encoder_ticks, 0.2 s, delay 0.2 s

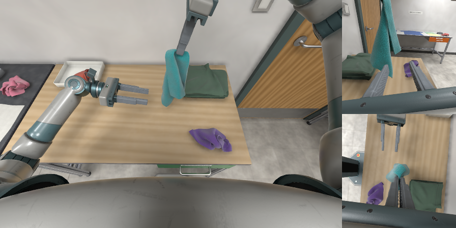R joints 93 27 -69 108 101 -96 -2, 538 -30 1216, 1 25 -97, 100 -7 -1, 4. L joints 17 43 -23 113 113 -64 -52, 484 111 1031, -1 -97 -24, -98 -4 20, 57. Torso joints 802. Base. Head 0 60. Camera 122 1 1510, 50 0 -87, 0 -100 0
3103,2352,1262,3281,3193,960,2023,4,2243,2535,1790,3332,3334,1319,1460,57,802,0,0,2048,2049,2729

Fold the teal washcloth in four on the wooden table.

3099,2353,1267,3281,3194,959,1980,0,2222,2504,1805,3345,3328,1323,1361,57,802,0,0,2048,2049,2729
